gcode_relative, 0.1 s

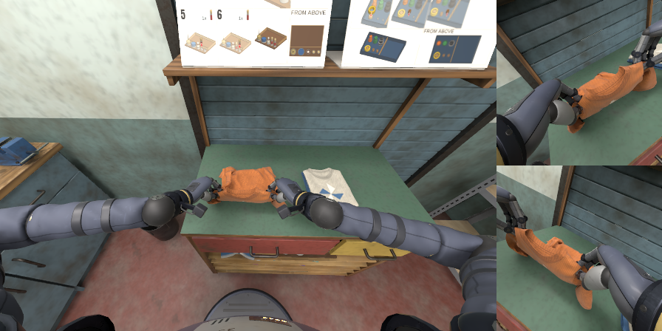R 453 -83 923, 21 37 -91, 94 17 29, 0, tips 14 54 119, 24 57 126, 4 59 127, -12 50 122, -28 52 110. L 457 109 923, 20 -37 -91, -93 21 -29, 0, tips 14 -53 119, 25 -57 126, 3 -58 126, -12 -50 122, -28 -53 109. Base. Head 0 47. Camera 130 0 1433, 68 0 -73, 0 -100 0

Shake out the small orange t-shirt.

T1 G91 G1 X6.9 Y-0.8 Z18.9
T2 G91 G1 X6.5 Y-0.1 Z19.3 A-0.4 B-0.1 C-0.6 S0.0
